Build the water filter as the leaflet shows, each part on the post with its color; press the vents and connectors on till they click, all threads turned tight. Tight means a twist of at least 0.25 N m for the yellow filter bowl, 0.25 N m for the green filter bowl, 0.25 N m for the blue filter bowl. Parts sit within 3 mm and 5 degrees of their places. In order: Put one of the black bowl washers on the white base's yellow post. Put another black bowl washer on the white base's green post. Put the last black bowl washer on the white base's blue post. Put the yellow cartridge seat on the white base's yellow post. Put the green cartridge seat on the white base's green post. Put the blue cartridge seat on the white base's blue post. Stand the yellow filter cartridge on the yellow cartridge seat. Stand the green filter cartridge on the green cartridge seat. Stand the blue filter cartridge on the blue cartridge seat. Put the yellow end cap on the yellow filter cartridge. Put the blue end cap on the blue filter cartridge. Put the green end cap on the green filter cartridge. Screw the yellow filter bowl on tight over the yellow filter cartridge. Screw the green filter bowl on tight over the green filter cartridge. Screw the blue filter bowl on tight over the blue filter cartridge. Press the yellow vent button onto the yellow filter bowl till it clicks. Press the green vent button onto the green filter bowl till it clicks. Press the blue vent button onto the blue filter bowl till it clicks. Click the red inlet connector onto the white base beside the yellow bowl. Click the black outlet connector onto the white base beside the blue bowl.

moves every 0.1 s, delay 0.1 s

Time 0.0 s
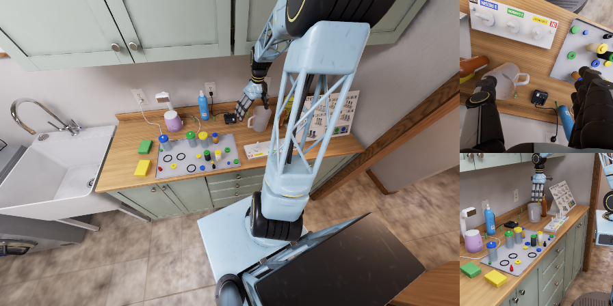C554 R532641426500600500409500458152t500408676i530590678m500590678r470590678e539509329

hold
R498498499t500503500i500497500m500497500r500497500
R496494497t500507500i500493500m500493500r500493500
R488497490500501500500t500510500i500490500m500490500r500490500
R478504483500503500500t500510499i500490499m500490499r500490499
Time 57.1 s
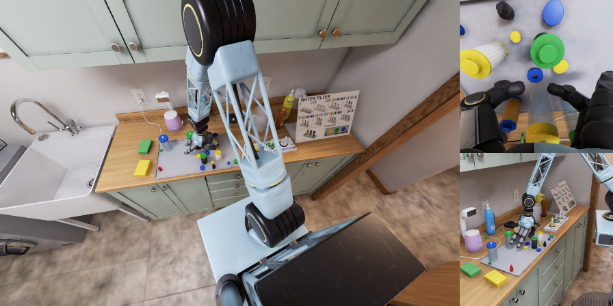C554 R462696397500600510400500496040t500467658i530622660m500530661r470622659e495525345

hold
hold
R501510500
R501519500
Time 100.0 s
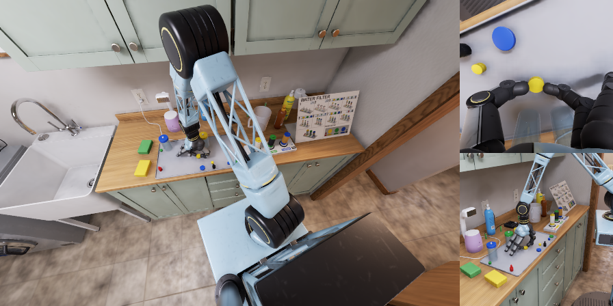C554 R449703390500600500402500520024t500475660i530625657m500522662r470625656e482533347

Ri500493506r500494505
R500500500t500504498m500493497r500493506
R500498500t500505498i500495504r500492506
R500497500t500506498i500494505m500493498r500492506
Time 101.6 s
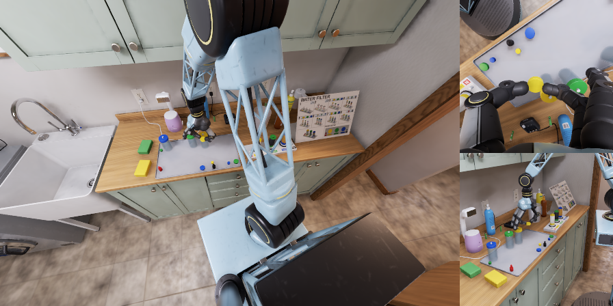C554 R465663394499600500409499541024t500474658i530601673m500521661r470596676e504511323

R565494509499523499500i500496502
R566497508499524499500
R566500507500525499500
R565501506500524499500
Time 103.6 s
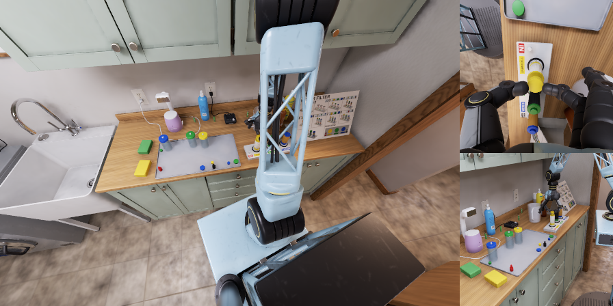C554 R543670404500600500476500597024t500474658i530596676m500521661r470596676e524512333

R500507500t500515492i500499500r500498501
R500507500
R500508500
R500511499
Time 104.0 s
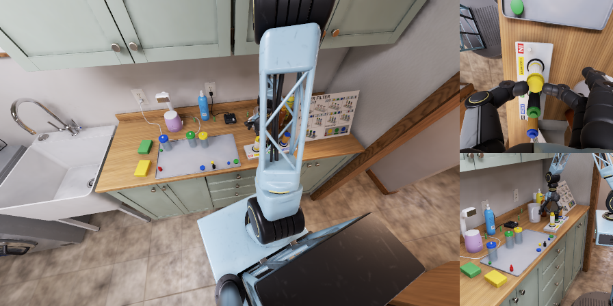C554 R543673404500600500476500597023t500474659i530595676m500521660r470596676e524513336

R500512499
R500513499
R500513500
R500511500
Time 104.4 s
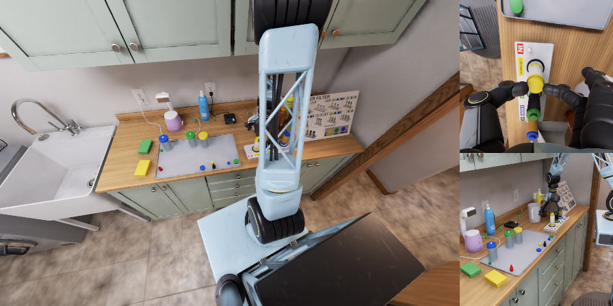C554 R543675404500600500476500597024t500474657i530595676m500522659r470595676e524513338

R500505500
R500499499
R500499499
R500500499
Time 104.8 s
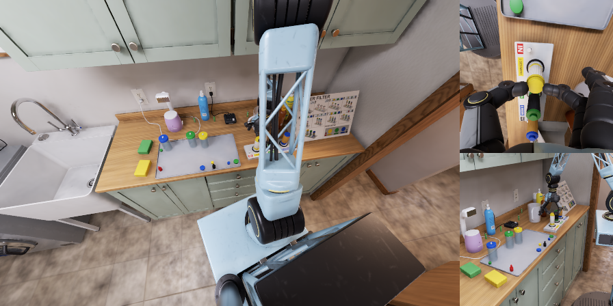C554 R543674404500600500476500597024t500474657i530595676m500521659r470595676e524513336

hold
R500501500
Rt500512495m500482491
Rt500504498m500493497
R500500500t500499500m500500501
Rm500501500
Rt500499500
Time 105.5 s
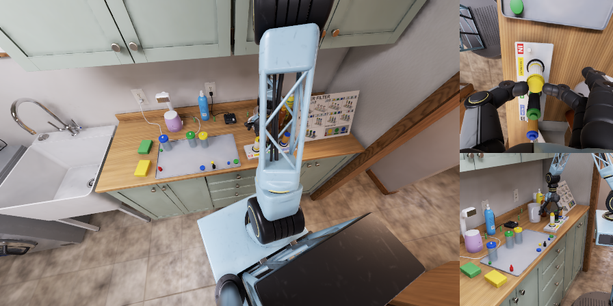C554 R543674404500600500476500597024t500474658i530595676m500521660r470595676e524513336

Rt500498500m500502500
Rt500496500m500504500
Rt500495500i500510495m500506500r500510495
Rt500497500i500516491r500517491
Rt500499500i500517490r500520488
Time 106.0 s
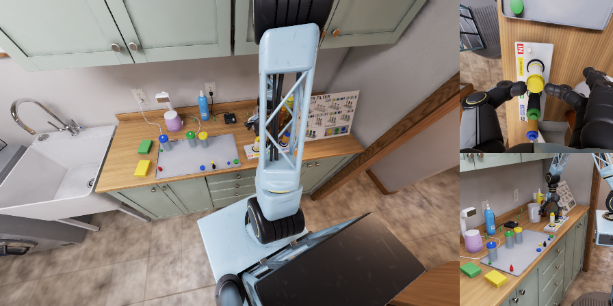C554 R543674404500600500476500597033t500470658i530600674m500526660r470600674e524513336

Ri500515490r500516489
Rt500501500i500512492r500512490
Ri500509493r500509493
Ri500507494r500506495
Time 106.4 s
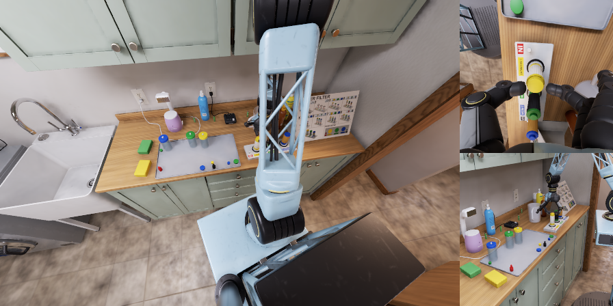C554 R543674404500600500476500597035t500470658i530619662m500528660r470620661e524513336

R499499499i500505496
R496493498500501500500
R491489496500502500500r500503498
R476492490500506500500
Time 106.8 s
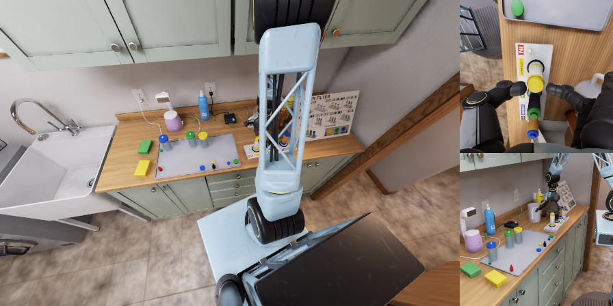C554 R542672403500600500477500597034t500470658i530625657m500528660r470622660e524513335

R460498485500512500500r500502498
R450504482500516500500r500501499
R448507480500519500500
R448509480500521500500
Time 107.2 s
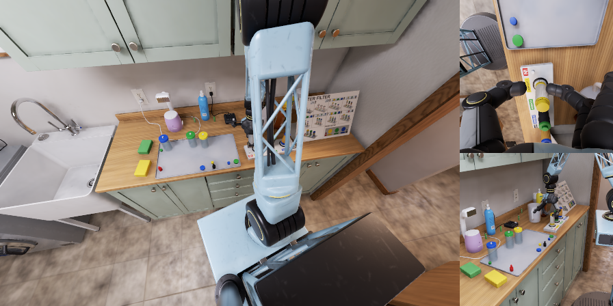C554 R525672396500600500496500600034t500470658i530625657m500528660r470625657e517510328

R447511479500522500500
R448512479500523501500
R448512479500523501500
R448512480500524501500
